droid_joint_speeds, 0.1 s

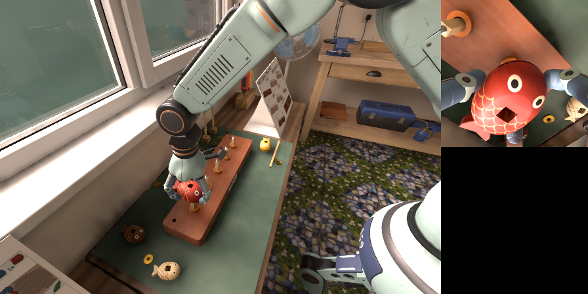R joints -7 35 94 -2 43 -95, 512 66 141, 0 0 -100, -22 98 0, 62, tips 0 -39 147, 34 19 146, -34 20 146. Torso joints 254. Base. Camera 291 363 592, 32 -71 -63, -92 -40 -1

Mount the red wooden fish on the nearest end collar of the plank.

[0.00, 0.03, -0.01, 0.00, -0.03, 0.00, 0.67, 0.000, 0.000, 0.000, 0.000, 0.000, 0.000, 0.000, 0.000, 0.000, 0.000, 0.000, 0.000, 0.00]
